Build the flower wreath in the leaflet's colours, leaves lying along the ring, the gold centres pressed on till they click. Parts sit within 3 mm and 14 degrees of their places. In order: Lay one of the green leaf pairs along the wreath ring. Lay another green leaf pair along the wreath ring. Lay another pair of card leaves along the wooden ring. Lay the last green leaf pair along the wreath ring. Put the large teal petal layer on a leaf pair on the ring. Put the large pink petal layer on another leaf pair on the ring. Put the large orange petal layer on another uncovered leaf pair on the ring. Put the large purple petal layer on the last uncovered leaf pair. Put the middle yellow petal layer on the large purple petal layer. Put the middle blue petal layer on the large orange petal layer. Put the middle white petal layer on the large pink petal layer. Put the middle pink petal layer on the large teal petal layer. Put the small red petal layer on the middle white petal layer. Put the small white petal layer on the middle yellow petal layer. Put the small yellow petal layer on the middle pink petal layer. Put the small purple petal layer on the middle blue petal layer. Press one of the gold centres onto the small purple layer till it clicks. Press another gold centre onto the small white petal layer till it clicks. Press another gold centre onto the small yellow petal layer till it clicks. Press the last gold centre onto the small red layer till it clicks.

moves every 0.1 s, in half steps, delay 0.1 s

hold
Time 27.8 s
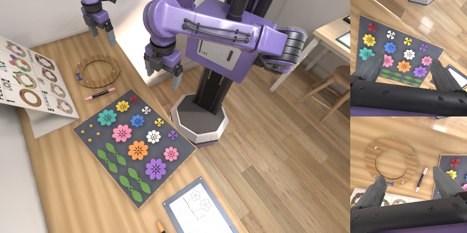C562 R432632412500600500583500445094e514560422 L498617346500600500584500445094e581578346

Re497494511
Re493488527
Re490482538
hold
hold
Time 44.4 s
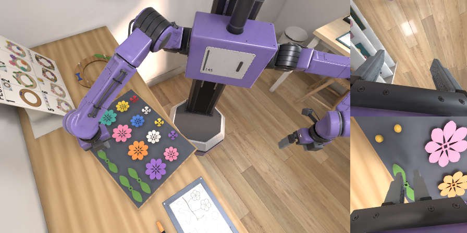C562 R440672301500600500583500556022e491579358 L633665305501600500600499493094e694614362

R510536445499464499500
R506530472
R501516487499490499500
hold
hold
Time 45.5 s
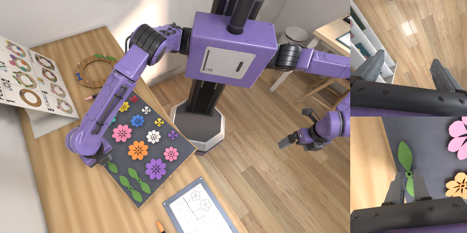C562 R442679292500600500570500571022e487587352 L633665305501600500600499493094e694614362

R500512500500500500497
hold
R500500500500500500497
hold
R500500500500500500497
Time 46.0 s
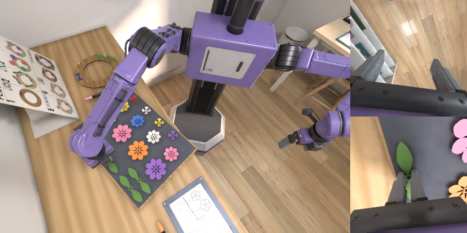C562 R443682292501600500570500571014e487588352 L633665305501600500600499493094e694614362

hold
hold
R500500500500500500496
R500500500500500500508
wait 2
R499474507500504500500
R494448520500508500500
R486436554499516501500
R476446589500522500500e517434545
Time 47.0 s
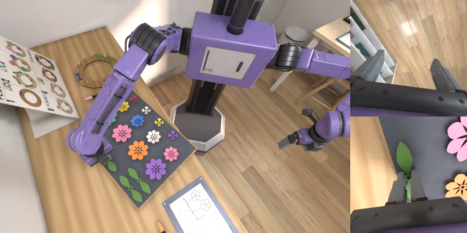C562 R442678294500600500572500570014e487586353 L633666305501600500600499493094e694614362

R467466617500526500500
R462484629503526500500
R459496631503528500500
R457500633503528500500
R456500634500528500500
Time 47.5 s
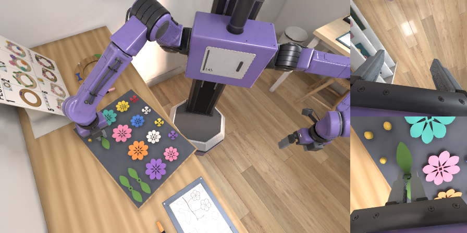C562 R435672318500600500583500555014e489573363 L633665305501600500600499493094e694614362

R453500634500528500500e487470547
R452500633500528500500e486476542
R450500631503528500500
R449500630503528500500
R448500629501528501500
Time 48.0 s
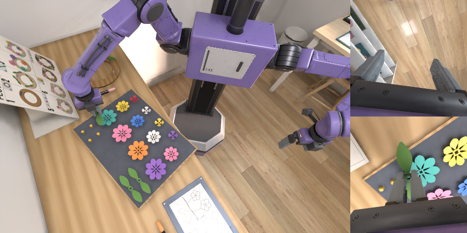C562 R425672345500600499593500537014e486567373 L633665305501600500600500493094e694614362

R445500629500528500500
R443500630500528500500
R442500629500528500500e460500537
R440500627501528501500e459504532
R438500624503528500500
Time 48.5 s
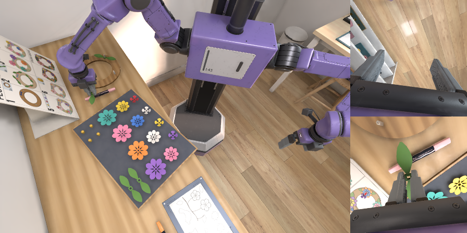C562 R413672372500600499598500518014e478564383 L633665305501600500600500493094e694614362

R435500624503528500500
R435500624501528501500e449522523
R432500624501528501500e448526521
R431500623501528501500e445530521
R431500620501528501500e439538521
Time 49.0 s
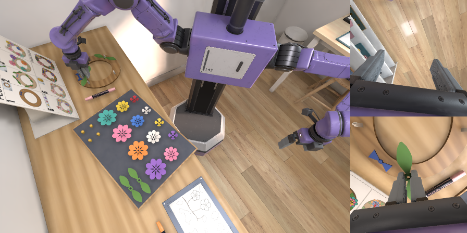C562 R399672398500600499600500497014e468567389 L633665305500600500600500493094e694614362

R431502617501526501500e438542525
R433504609501524501500e441544534
R445510586501520501500e449538537
R459514564500516500500e460532531
R476512535
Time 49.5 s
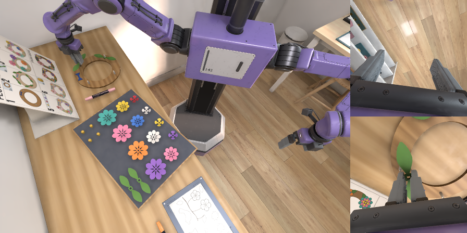C562 R386673420500600500598500480014e455576396 L633665305501600500600500493094e694614362

R489506517
hold
hold
hold
R499504493
R497508489
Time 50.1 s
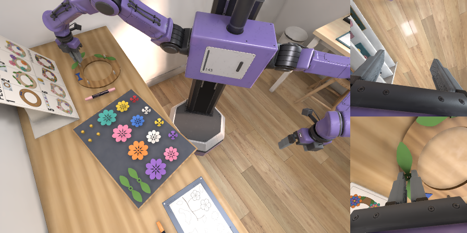C562 R383674423500600500597500477014e452578398 L633665305501600500600499493094e694614362

R497512489
R497514494
R499516499
R500518500
R500520500
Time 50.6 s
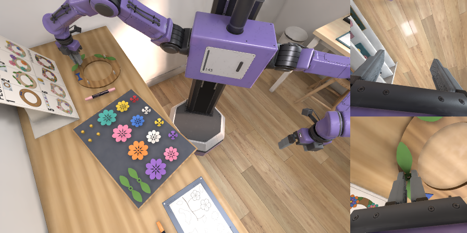C562 R383677422501600500597499477014e451579398 L633665305501600500600499493094e694614362

R500522500
R500524500
R500522500
R500516500
hold
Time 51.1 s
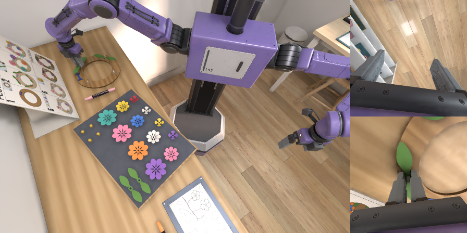C562 R383681422500600500597500477014e450581398 L633665305501600500600499493094e694614362

hold
hold
R500500500500500500510
R500494500500500500508
R501468499
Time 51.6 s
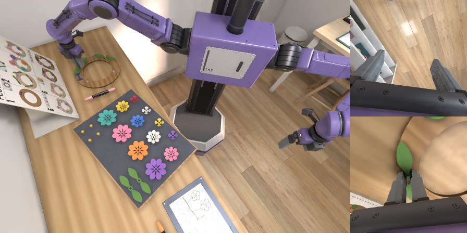C562 R383682421500600500597500477024e449582398 L633665305501600500600499493094e694614362

R506444492500498500500
R524438462500490500500
R547450428500484500500
R564470400500480500500e567454442
R572484386500478500500
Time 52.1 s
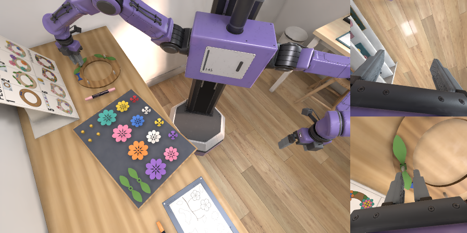C562 R386674417500600500598500481022e455576395 L633665305501600500600499493094e694614362

R574496381500476500500
R577500381500476500500
R577500381500476500500
R577500381499478499500
R575500380500476497500e567488453
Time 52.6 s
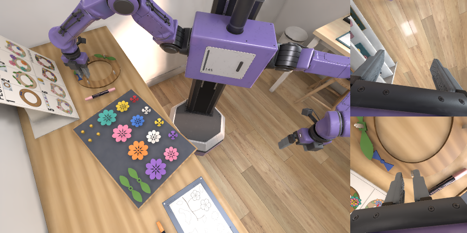C562 R401672393499600500600501498022e470568384 L633665305501600500600499493094e694614362

R574500381500476497500
R574500381499476499500
R575500383499478499500 L500500500
R577500381499478499500
R577500381500478500500e561504465
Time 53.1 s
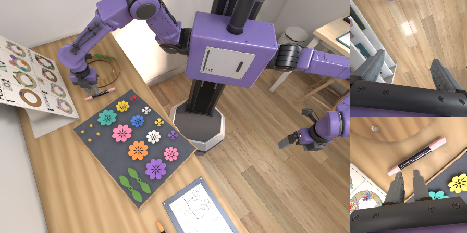C562 R417672368500600500599500514022e484566375 L633665305501600500600499493094e694614362

R575502380500476500500e558508465
R574502381499476499500e554510466
R574500381499476499500
R574500381499476499500
R574500381499478499500
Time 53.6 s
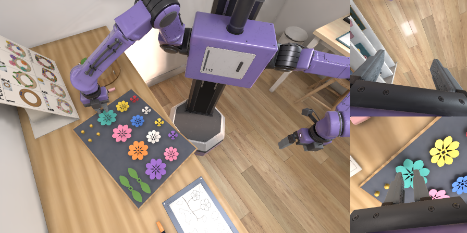C562 R433672343500600500595500531022e496567368 L633666305501600500600499493094e694614362

R574500381499478499500
R575500380499478499500e537524469
R575498380500476500500
R575500380500476500500
R574500381499476499500
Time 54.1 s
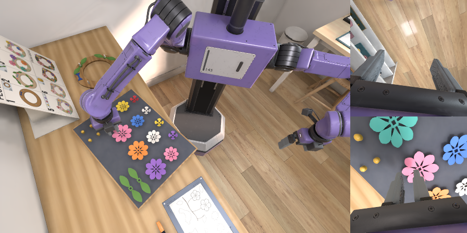C562 R448672318500600500589500546022e504572362 L633666305501600500600499493094e694614362

R574500381499478499500
R572500383499478499500
R574500381497478500500e514548460
R575502383497476500500
R574510387499478499500
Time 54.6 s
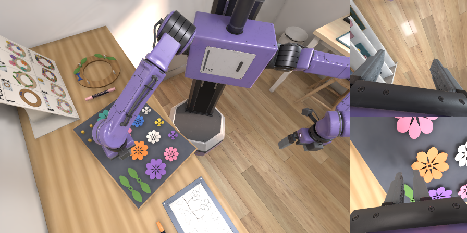C562 R464672294500600501580500560022e508579355 L633665305501600500600499493094e694614362

R567518397500480500500
R548530421500484500500
R530536448497486500500
R514528475
hold
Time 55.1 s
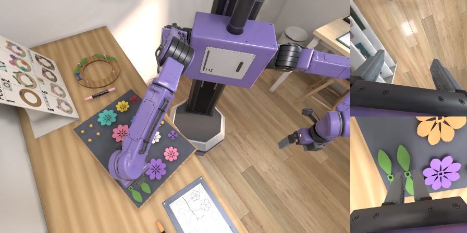C562 R477676274500600501571500571022e507592347 L633666305501600500600499493094e694614362

hold
R500500500500500500500
hold
hold
hold
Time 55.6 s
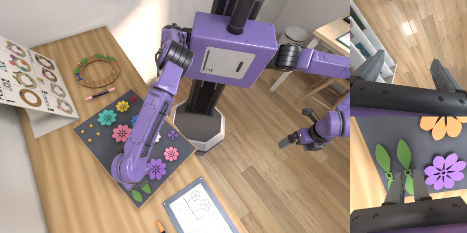C562 R477678273500600500569500572022e507593346 L633666305501600500600499493094e694614362

R496508501
R494518500
R494526500
R497524500500502500497
R499518501500502500496
hold
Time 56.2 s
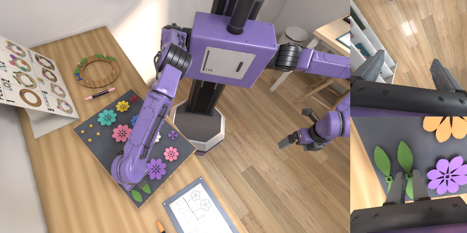C562 R477681273500600500570500572018e506595345 L633666305501600500600499493094e694614362

R500504500500500500497
hold
R500500500500500500497
R500500500
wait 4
R497474508500502500500
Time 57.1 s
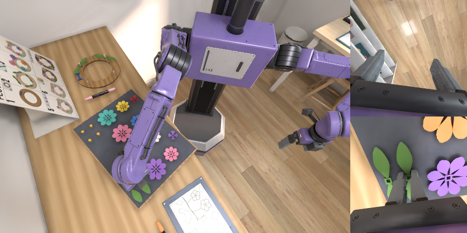C562 R477682273500600500570500571014e506596345 L633666305501600500600499493094e694614362

R491450523500508500500
R479440558500516500500
R469448593500522500500
R457466619500526500500e510410561
R455482630500526500500e494414565
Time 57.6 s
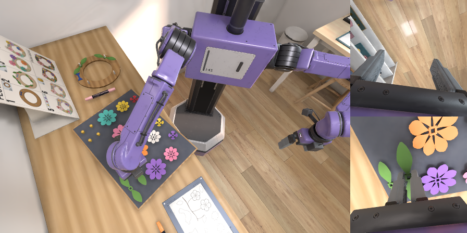C562 R473674283500600500576500565014e508586350 L633666305501600500600499493094e694614362

R453494634501528499500e489424565
R455500636501528499500
R455500636503528500500
R455500636501528501500
R455500636501528501500
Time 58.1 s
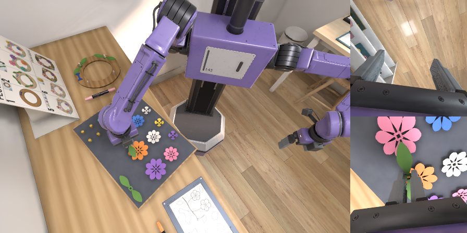C562 R463672310500600499588500548014e507571363 L633666305501600500600499493094e694614362

R453500637503528500500e494464551
R455500636501528499500e497470545
R455500636501528499500e499476538
R455500636500528500500e496478538
R455500636501528501500
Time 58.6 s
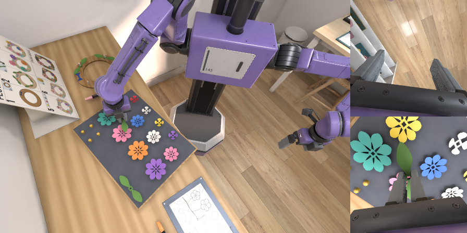C562 R453672338500600499595500530014e506563374 L633665305501600500600499493094e694614362

R456502634501528501500
R456502634503528500500
R457500636503528500500e476486532
R456500637503528500500e482496513
R456500637501528501500e483502497
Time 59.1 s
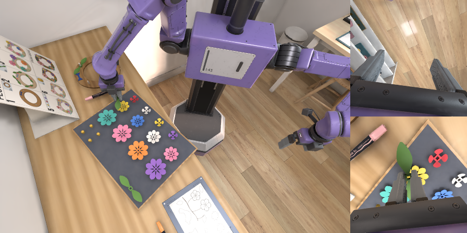C562 R444672366500600499599500510014e502559382 L633665305501600500600500493094e694614362

R459500637501528501500e477508486
R459500637501528501500e466508489
R460500636503528500500e455512489
R462500634503526500500e446510500
R466502627501526501500e443508511
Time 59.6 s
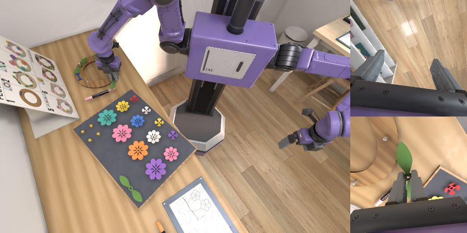C562 R436672394501600499599499490014e496559382 L633666305500600500600500493094e694614362

R474508605501520501500e445506518
R483514576501516501500e455506517
R489512545504510501500e470504510
Re486504503
hold
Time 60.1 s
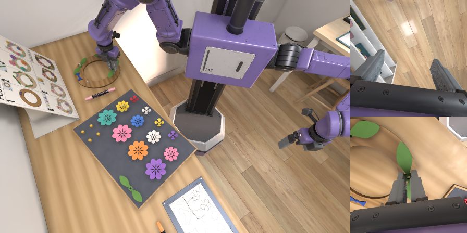C562 R431674411500600499597500477014e486560386 L633665305501600500600499493094e694614362

hold
R500498500500500500500
hold
R500500500
R497502497
R496506493
R496510490
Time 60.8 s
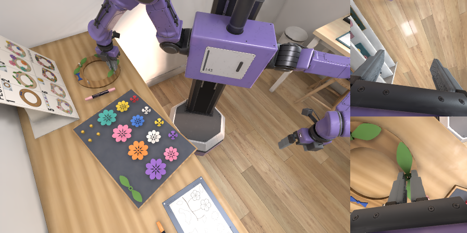C562 R431674412500600500597500477014e485560386 L633665305501600500600499493094e694614362

R497514492
R499516496500498500500
R499518499
R500520500
R500522500
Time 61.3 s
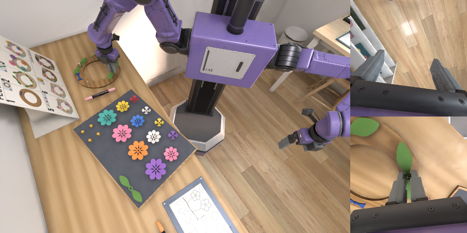C562 R430677410500600500597500478014e483561386 L633666305501600500600499493094e694614362

R500522500
R500524500
R500520500
hold
hold
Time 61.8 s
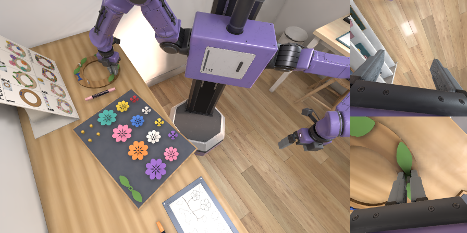C562 R430682410500600500598500478014e479562387 L633666305501600500600499493094e694614362

hold
hold
R500498500500500500508
R500494500
R500470500
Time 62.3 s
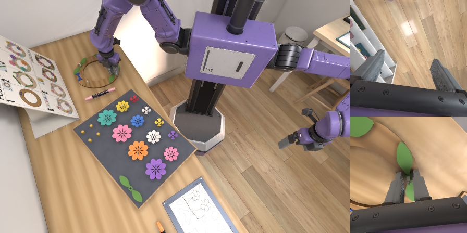C562 R430682410500600500597500478022e479562387 L633666305501600500600499493094e694614362

R501446493500498500500e548488480
R510440459500490500500e571488469
R521450419500482500500e582492461
R531470387500476500500e582498461
R534486373500476500500e574502463
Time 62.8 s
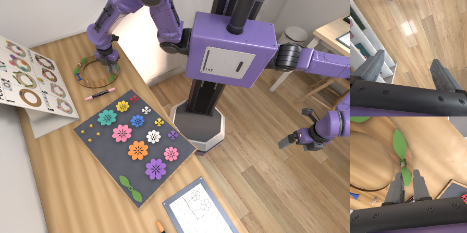C562 R432673403500600500599500484022e489561383 L633665305501600500600499493094e694614362

R536496369499474499500e565506466
R536500366499474499500
R536500366499474499500
R537500364499474499500
R534500364499474499500e538514473
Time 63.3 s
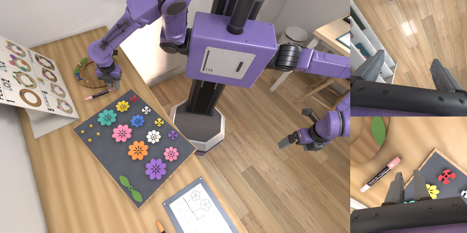C562 R440672375500600501600500502022e503562376 L633665305501600500600499493094e694614362

R534500364499472499500e534518472
R534502364499472499500e530520470
R536502363497474500500e524520470
R537502364497474500500e516520473
R537500364497474500500e500514480
